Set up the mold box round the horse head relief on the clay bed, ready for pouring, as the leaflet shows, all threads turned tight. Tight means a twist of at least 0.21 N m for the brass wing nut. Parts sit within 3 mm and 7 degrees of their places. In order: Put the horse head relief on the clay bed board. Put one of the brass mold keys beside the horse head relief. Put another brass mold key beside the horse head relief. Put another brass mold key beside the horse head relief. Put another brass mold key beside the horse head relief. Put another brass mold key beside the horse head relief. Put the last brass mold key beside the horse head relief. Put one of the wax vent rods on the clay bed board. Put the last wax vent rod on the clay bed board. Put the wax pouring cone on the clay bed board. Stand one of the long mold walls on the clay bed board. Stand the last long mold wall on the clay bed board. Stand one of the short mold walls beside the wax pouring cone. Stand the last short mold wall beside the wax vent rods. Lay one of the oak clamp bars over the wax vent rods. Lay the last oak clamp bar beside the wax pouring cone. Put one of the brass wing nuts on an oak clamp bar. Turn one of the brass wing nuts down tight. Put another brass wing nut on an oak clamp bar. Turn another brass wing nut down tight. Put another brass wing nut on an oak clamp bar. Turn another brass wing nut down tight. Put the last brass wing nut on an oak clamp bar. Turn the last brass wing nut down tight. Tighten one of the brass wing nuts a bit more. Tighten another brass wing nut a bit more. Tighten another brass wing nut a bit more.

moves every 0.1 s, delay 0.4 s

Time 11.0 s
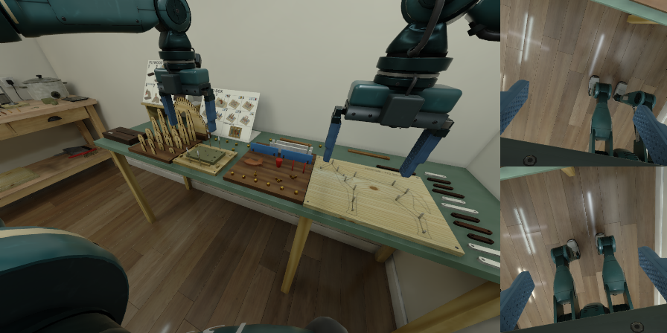C535 R549541310499600499593500463110e600499257 L463540353500600500593500462110e410492300 E522535

hold
B500501500
B502503500
B504506501
B506509502
B507513502
B509516503
B511518503
B513521504
B515524504
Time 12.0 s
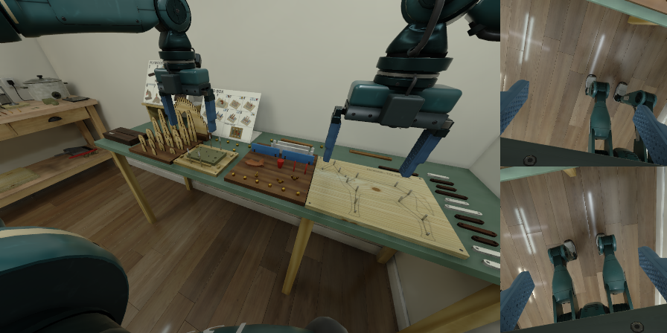C535 R548541310499600499593500463110e600499257 L463540353500600500593500462110e410492300 E522535

B516526504
B517528505
B518530505
B519533505
B521535506
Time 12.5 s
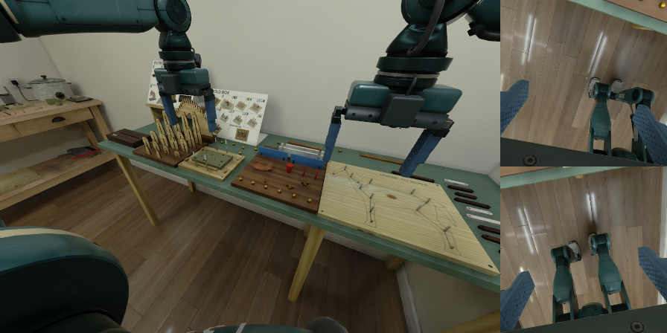C535 R548541310499600499593500463110e599499258 L463540353500600500593500462110e409492301 E522535

B522536506
B523537506
B523539506
B523540507
B524541507
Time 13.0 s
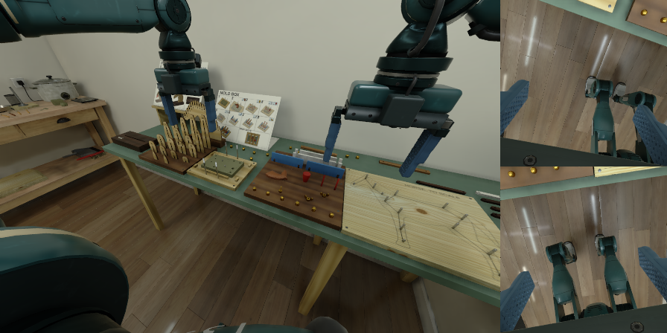C535 R549541310499600499593500463110e600499257 L463540353500600500593500462110e410492300 E522535

B524540507
B525541507
B525541507
B524541507
B524540507
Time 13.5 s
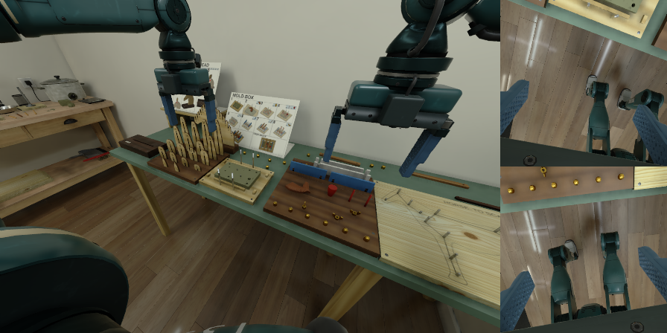C535 R549541310500600499593500463110e601499257 L463540353500600500593500462110e410492300 E522535

B524540507
B523539506
B522537506
B521535506
B521534506
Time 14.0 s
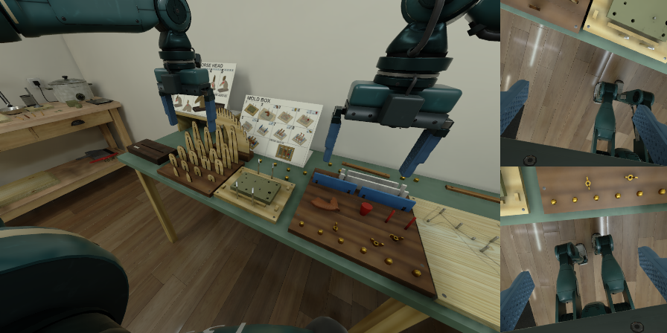C535 R549541310500600499593500463110e600499257 L463540353500600500593500462110e410492300 E522535

B519532505
B518530505
B517528505
B516526505
B514523504
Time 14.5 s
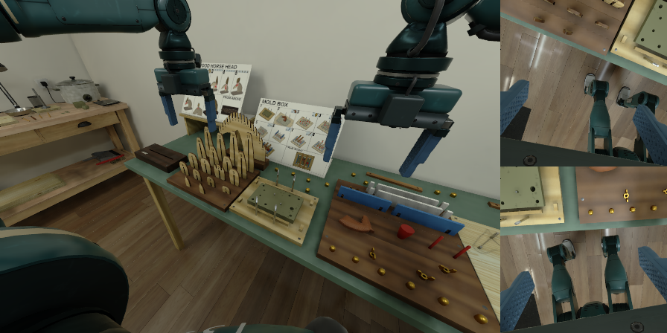C535 R549541310499600499593500463110e599499259 L463540353500600500593500462110e409492301 E522535

B512521503
B510518503
B509515503
B507511502
B505508501
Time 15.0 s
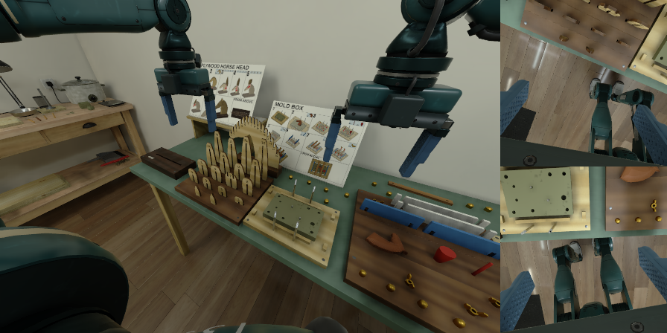C535 R549541310500600499593500463110e600499258 L463540353500600500593500462110e409492300 E522535

B503505501
hold
hold
hold
E499500
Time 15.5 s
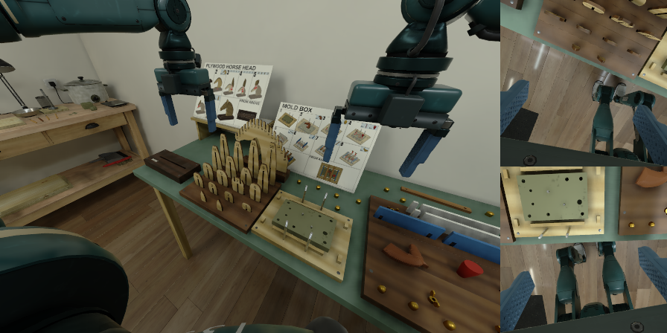C535 R549541310500600499593500463110e600499257 L463540353500600500593500462110e410492299 E522535

E485502
E458507
E423512
E391517
E369520
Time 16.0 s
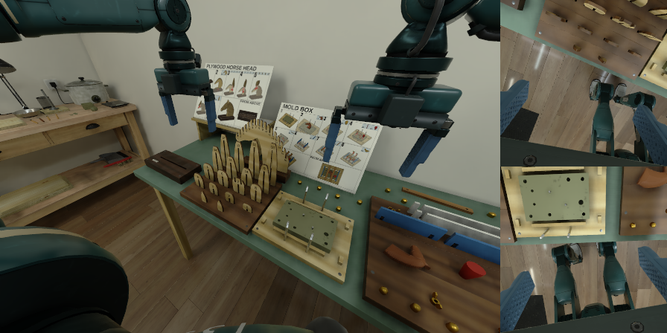C535 R548541310499600499593500463110e600499257 L463540353500600500593500462110e410492300 E522535

E362521
E372520
E395516
E430511
hold
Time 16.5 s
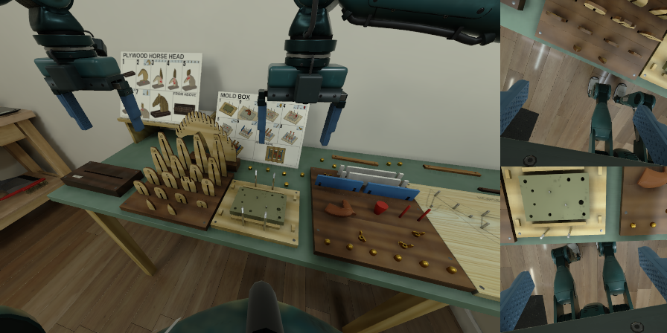C539 R513540324500600499600500502110e581498294 L418538329500600500600500501110e389490260 E499538

hold
hold
hold
hold
hold
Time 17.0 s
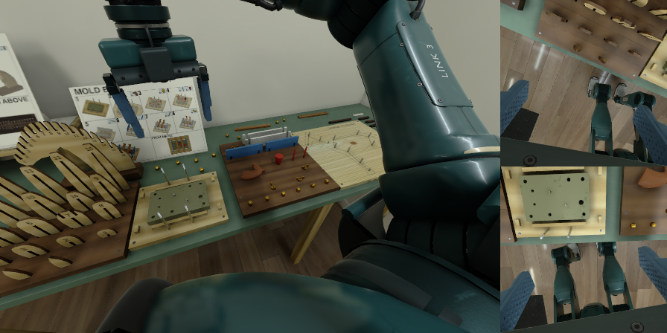C543 R464538319500600499586500551110e538496327 L378537276500600500586500550110e388489202 E470543

hold
R500500499
R498501497498501501500
R495501493496501502500
R493502490493503504500e501502501
R491502485490504506500e502501501
R488502480488505507500e503503502
R485501476485507508500e502504503
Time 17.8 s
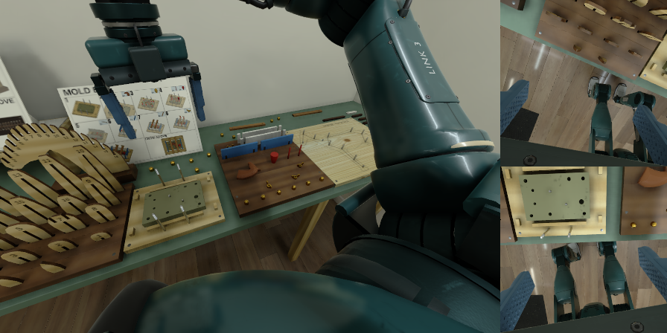C543 R462538318500600499585500552110e536497328 L377537274500600500586500552110e388489200 E469543

R483498472481508508500e502505504
R481494469478510509500e503506505
R479490468476513509500e503507505
R477484468473515509500e504508505
R475478469469517508500e504509505
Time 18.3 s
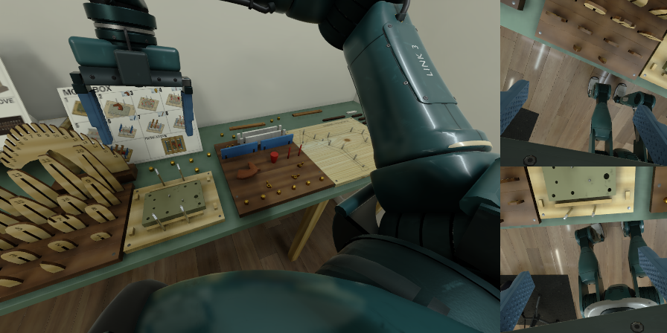C543 R456539309489597480588519543110e537498329 L377536274500600500586500552110e388489200 E469543

R473472472466520507500e505509505
R472466478463522505500e505510506
R471461487460524503500e506511506
R470459497457526501500e506512506
R470459509455527499500e507512506
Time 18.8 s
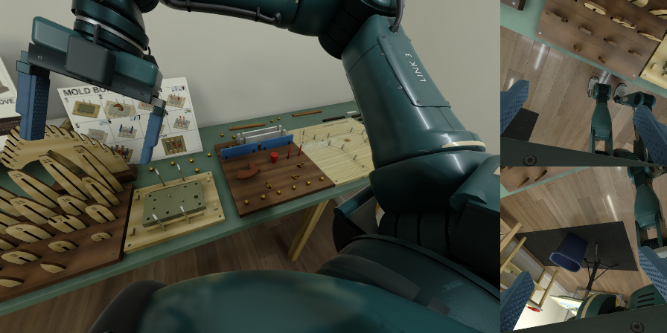C543 R445532292466576445589544506110e538501331 L377537274500600500585500552110e388489200 E469543

R471461522453528496500e507512506
R472467535451529493500e507513506
R474477546449530490500e507514506
R478489556448531488500e508514506
R483504563448530486500e508513505
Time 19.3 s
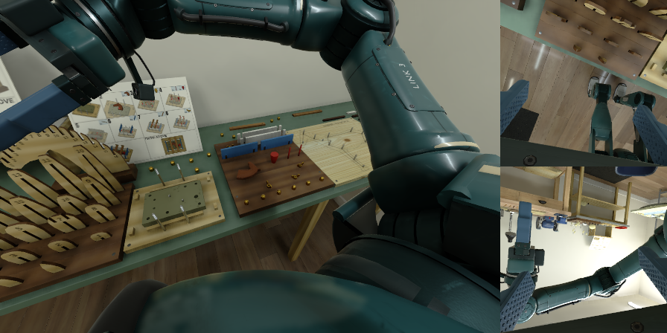C543 R430512287434526430575525439110e541506334 L377537274500600500586500552110e388489200 E469543

R489520566447530484500
R496537565447530481500
R505550560449530480500e508513504
R514562553451531478500e508514504
R523569543453530477500e509514504
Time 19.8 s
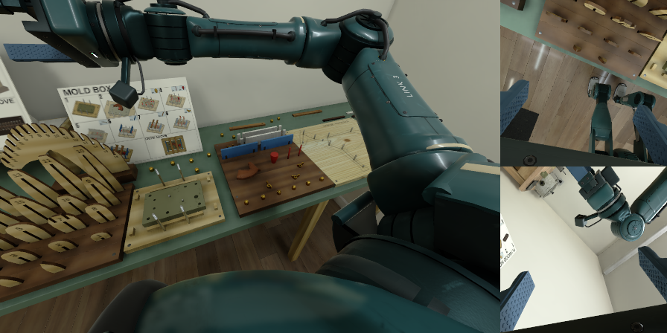C543 R417503312405493469530444423110e545512336 L377537274500600500586500552110e388489200 E469543

R531570533456529476500e508509502
R539567524460528476500e509509502
R546561518465527476500e510508501
R551552513469526476500e510508501
R553542509474524477500e510506500
